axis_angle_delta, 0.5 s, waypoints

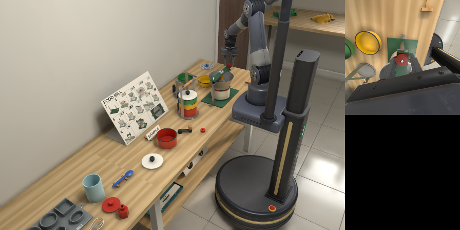R 384 -230 205, 0 0 -100, -93 -38 0, 38. Base. Camera -469 1530 1182, 50 -64 -59, -81 -58 -5

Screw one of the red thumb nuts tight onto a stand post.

position: 0.0 0.0 0.0; rotation: 0.00 0.00 1.00 35.1; gripper: 3.0
base: 0.0 0.0 0.0
